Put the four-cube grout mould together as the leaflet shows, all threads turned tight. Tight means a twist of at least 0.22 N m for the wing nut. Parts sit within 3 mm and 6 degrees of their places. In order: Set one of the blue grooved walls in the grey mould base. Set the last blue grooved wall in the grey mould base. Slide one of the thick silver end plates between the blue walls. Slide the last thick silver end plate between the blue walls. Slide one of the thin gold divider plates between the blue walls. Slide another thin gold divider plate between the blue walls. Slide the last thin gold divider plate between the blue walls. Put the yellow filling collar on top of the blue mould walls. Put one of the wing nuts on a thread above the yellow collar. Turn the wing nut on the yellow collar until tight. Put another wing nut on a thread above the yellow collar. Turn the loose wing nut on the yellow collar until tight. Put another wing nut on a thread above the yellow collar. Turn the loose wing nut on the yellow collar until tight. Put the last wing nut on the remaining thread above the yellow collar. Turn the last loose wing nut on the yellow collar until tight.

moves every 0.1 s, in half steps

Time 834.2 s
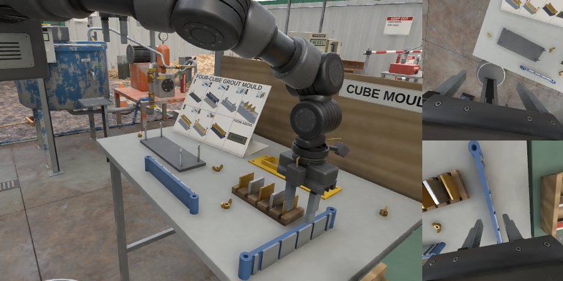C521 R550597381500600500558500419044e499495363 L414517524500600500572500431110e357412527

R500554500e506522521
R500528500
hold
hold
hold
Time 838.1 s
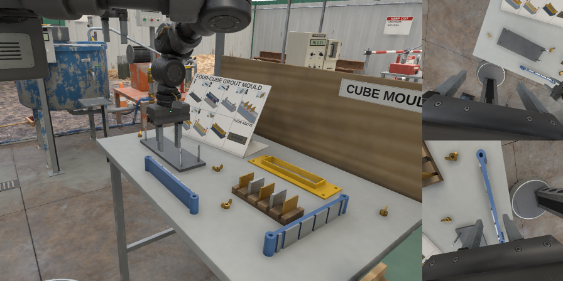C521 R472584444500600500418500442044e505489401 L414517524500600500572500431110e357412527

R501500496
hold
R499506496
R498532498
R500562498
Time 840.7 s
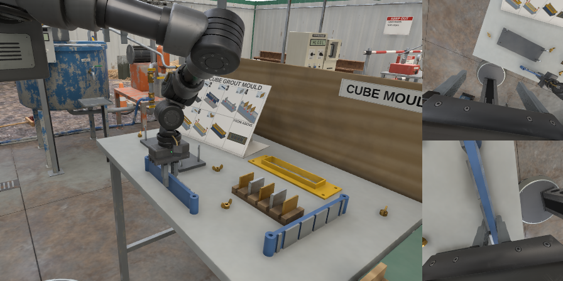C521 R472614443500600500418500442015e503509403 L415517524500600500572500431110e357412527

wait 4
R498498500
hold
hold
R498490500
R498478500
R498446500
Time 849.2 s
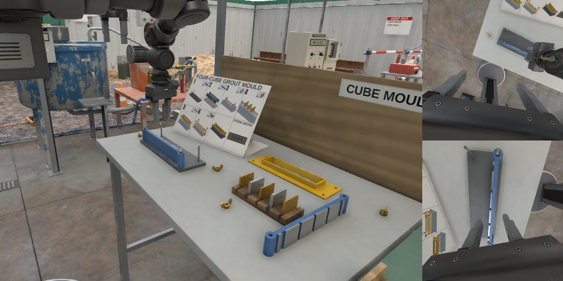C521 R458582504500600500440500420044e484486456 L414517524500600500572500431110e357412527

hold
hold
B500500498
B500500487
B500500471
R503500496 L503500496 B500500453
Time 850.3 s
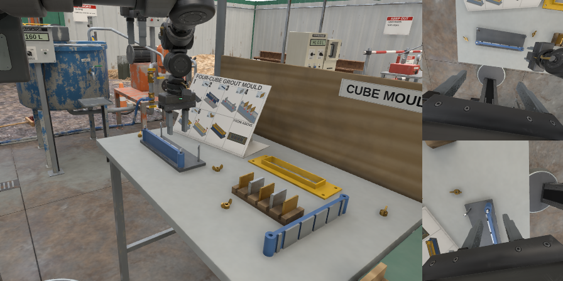C521 R476582470500600500419500441044e487486419 L440517501500600500549500413110e384412522

B500500446
B501500459
R499498504 L499500504 B501500476
B504500492
R499500506 L497500508 B515500502
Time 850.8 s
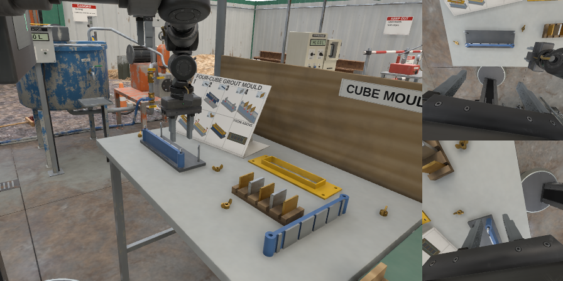C521 R480582457500600501414500449044e485486403 L448517492500600500540500408110e396412517

R497500506 L497500506 B531500507
B545500508
B551500509
B551500510
B543500509
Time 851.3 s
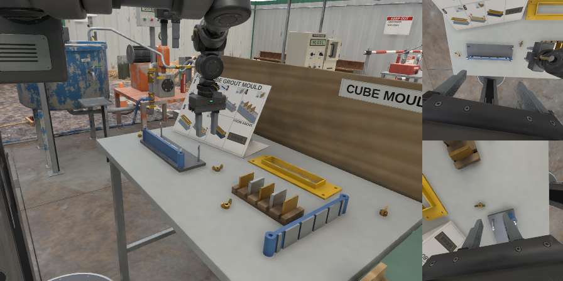C521 R501583472499600500415499447044e505486416 L468517506500600500543500410110e412412527

B528500506
B512500504
B502500511
B499500526
R492494497 L489496496 B499500543
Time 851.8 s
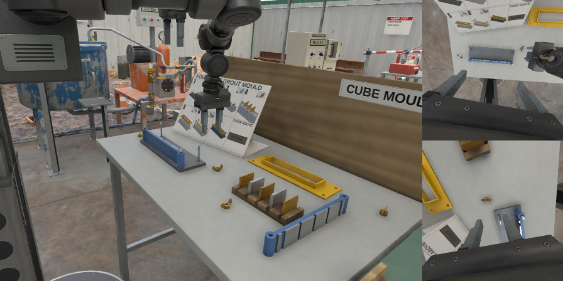C521 R502581479500600501418501442044e512486424 L466516511501600501547500412110e415412532

B500500558
R508508514 L509508516 B501500568
B501500575
B500500575
L489494492 B500500574
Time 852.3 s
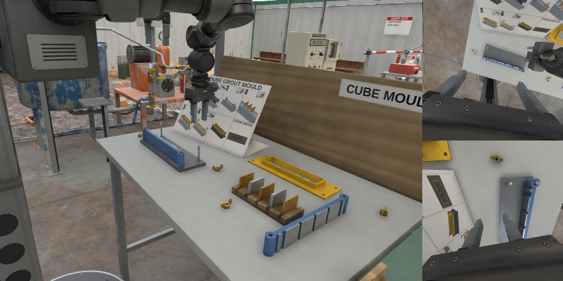C521 R489583510499600500435500424044e512486456 L448517533500600500567500426110e393412538

B500500569
B500500559
B500500546
B500500530
R503500496 L504500499 B500500514
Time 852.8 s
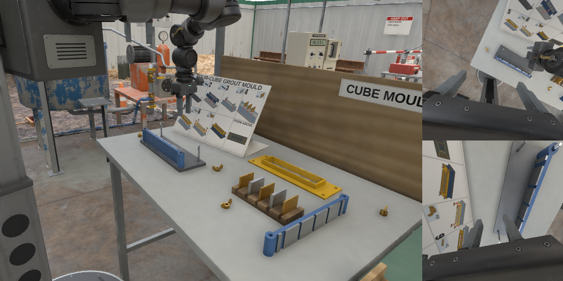C521 R476582528500600500449500414044e507486482 L431517543500600500579500439110e374412539

R501498492 L503498494
hold
L503500496
R502500502
hold
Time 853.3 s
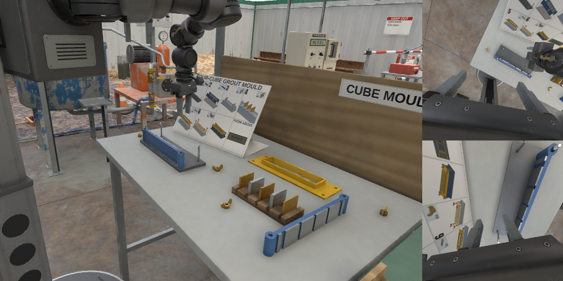C521 R476582527500600500449500414044e507486482 L431517543500600500579500439110e374412539

hold
hold
hold
hold
hold
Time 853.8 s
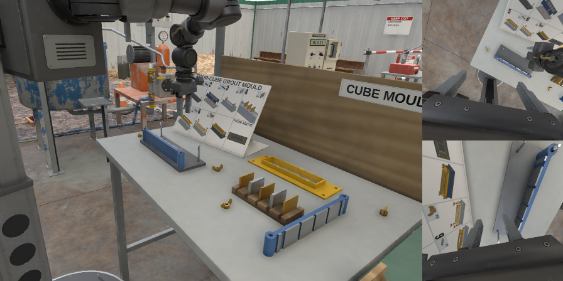C521 R476582527500600500449500414044e507486482 L431517542500600500579500439110e374412539

hold
R503500494500498500500
R511500482500496500500
R532500455500488500500
R552500428500482500500
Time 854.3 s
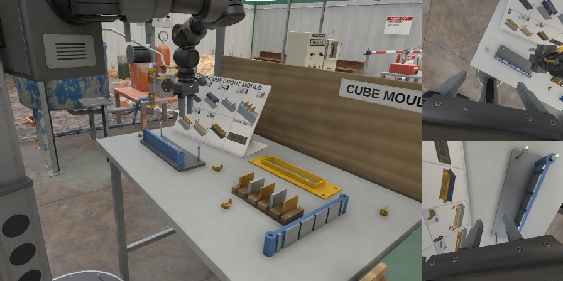C521 R479582522500600500453500412044e510486479 L431517543500600500579500439110e374412539

R570500403500476500500
R579500386500472500500
R585500379500468500500e574480383
R585500379500468500500
R585500377500468500500
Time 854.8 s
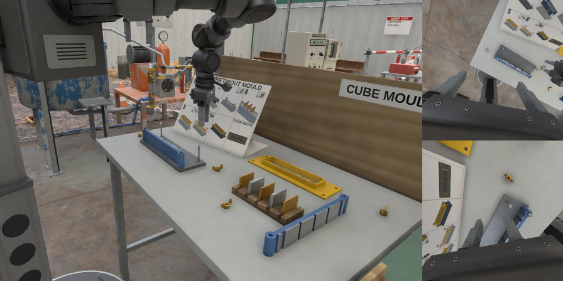C521 R498582496500600501475501403044e526483455 L431517542500600500579500439110e374412539

R585500377498468500500
R587502376498468500500
R587502377498468500500
R585504379500470500500
R584502381500470500500
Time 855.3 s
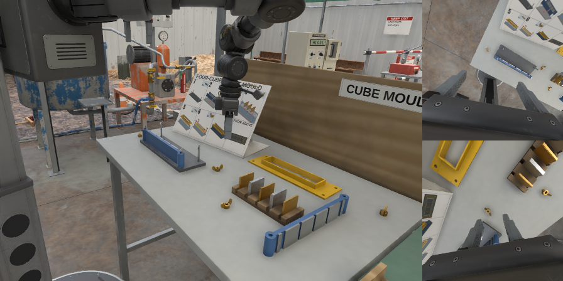C521 R518583467499600500500500400044e535483420 L431517542500600500579500439110e374412539

R584502381500468500500
R585502379498468498500
R585502379500468498500
R587502377500468498500
R587502376500468500500
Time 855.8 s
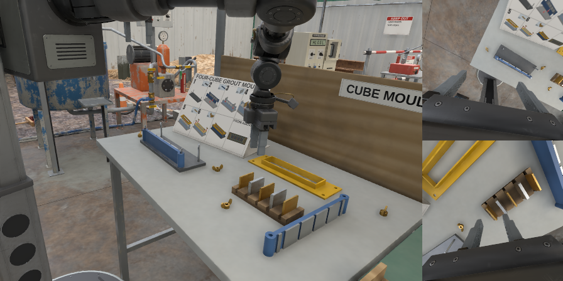C521 R538583438500600501526501403044e531485387 L431517542500600500579500439110e374412539

R585502377498468500500
R585502379498468500500
R584502381498468498500
R581502387500468498500
R578502392500470498500
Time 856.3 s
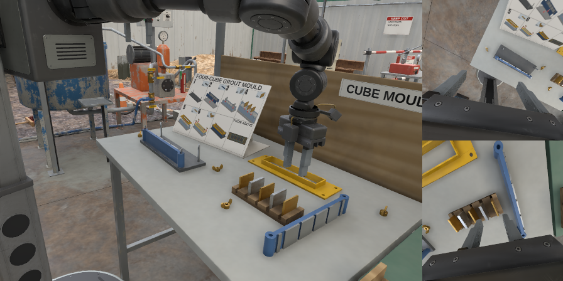C521 R557584410500600501549501413044e523489368 L431517542500600500579500439110e374412539

R565502410500476500500
R547502433498482500500
R527502462498488498500
R513502482498494498500
hold
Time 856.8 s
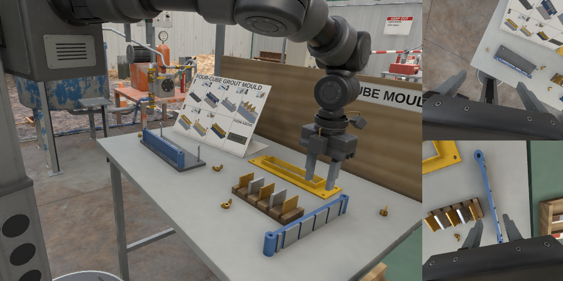C521 R565584398500600500558500419044e521490365 L431517542500600500579500439110e374412539

R502500500
hold
hold
hold
R500506500
R498516500
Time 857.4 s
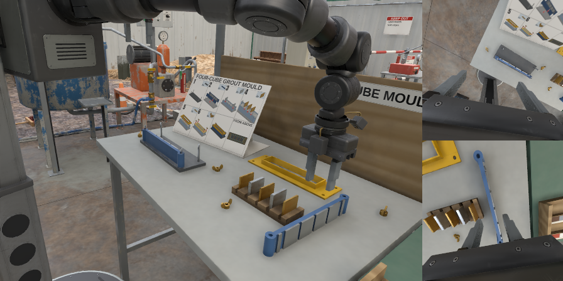C521 R565585398500600500558500419044e521490365 L431517542500600500579500439110e374412539

R498544500
R500570500
R500580500500498500500
R500570500
R500546500
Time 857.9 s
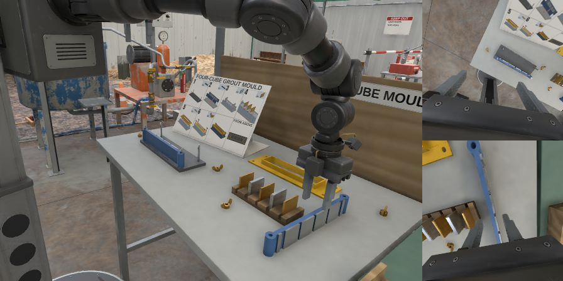C521 R565599398500600500559500419044e524492371 L431517542500600500579500439110e374412539

R498526500e503514509
R500508502
hold
hold
hold
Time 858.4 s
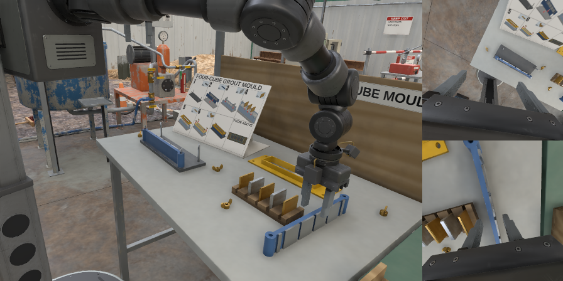C521 R565602398500600500559500419044e525494372 L431517542500600500579500439110e374412539

R500514500
R500528500
R498548500
R500556500
R498548500
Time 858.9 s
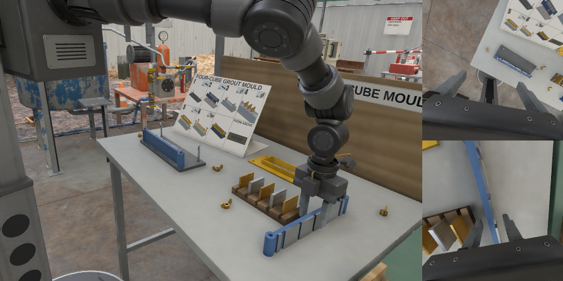C521 R565611398500600500559500419044e526497376 L431517542500600500579500439110e374412539

R500528500
hold
hold
hold
R500500500500500500460
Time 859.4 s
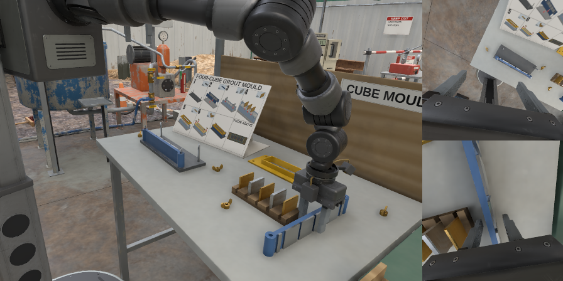C521 R565614398500600500559500419044e527498378 L431517542500600500579500439110e374412539

R500500500500500500460
R500500500500500500460
hold
R500498500500500500472
hold
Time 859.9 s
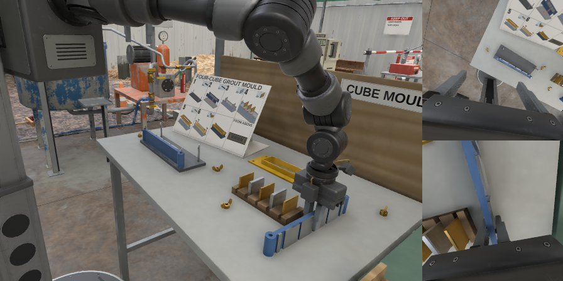C521 R565614398500600500559500419015e527498378 L431517542500600500579500439110e374412539

R500498500500500500500
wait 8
R500496500
hold
hold
hold
R500490500
R500478500
R500446500
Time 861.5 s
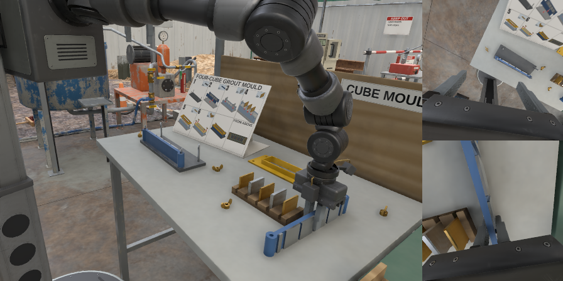C521 R566613397500600500559500419015e527498378 L432517542500600500579500439110e374412539

R497410504
R485376514500506498500
R473354528500512498500
R451358556502522498500
R433378581502530500500
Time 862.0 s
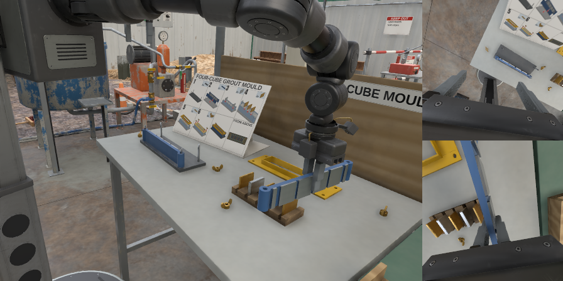C521 R560586403500600500550500414015e522491366 L431517542500600500579500439110e374412539

R414418606502536500500
R404446617500540500500
R398470624500542500500
R397480620500542502500e536490570
R399486618502540502500e539492588 Le502500502
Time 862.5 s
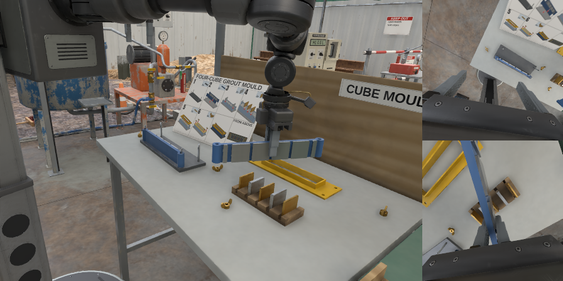C521 R540579430500600500517499401015e525489373 L431517542500600500579500439110e374412539

R400488616502540500500e541490599
R397490620502540500500e540494617
R397488622500542502500e535492632
R396486624500542502500e528484649
R397486620500540502500e516480657
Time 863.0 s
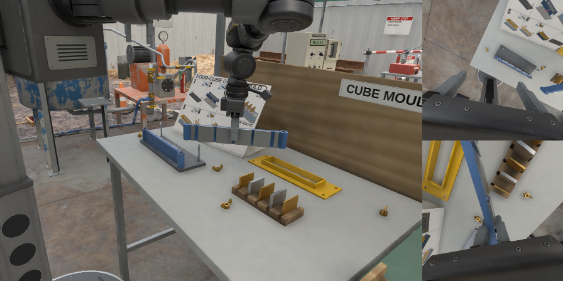C521 R518579457500600499480499402015e534488401 L431517542500600500579500439110e374412539

R400484616502540500500e504486659 Le502498500
R398486616502540500500e491482661
R398488618502542500500e476476668
R398488618502540502500e462480668 Le498500500
R398488618502542502500e451492658 Le498500502
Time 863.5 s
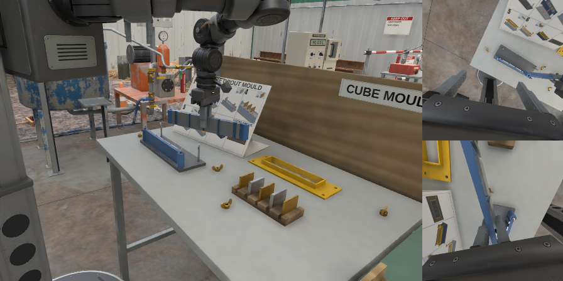C521 R495579485500600500447500415015e532484440 L431517543500600500579500439110e374412539

R400486614502540500500e442500644 Le499500504
R406488607502538500500e436496629
R413488598502536500500e435502612 Le498500500
R426490584502532502500e439504591 Le502500498
R437492570502526502500e444494575 Le502498498
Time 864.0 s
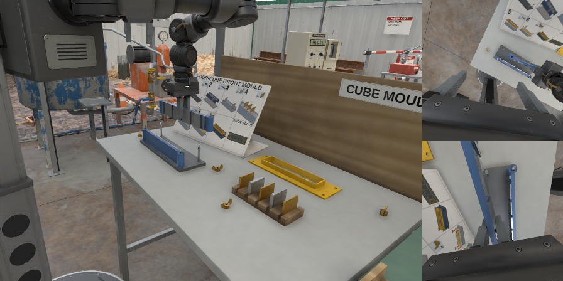C521 R476579508500600499423500436015e518486470 L431517543500600500579500439110e374412539

R457500549502516500500e456476555
R474504532502510500500e469482535
R487506514
R495506505
R498500498
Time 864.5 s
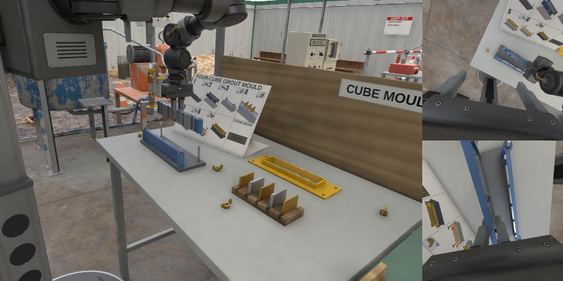C521 R471583515500600500419500441015e511485478 L431517543500600500579500439110e374412540

R500494498
hold
hold
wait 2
R498490498
R496490497
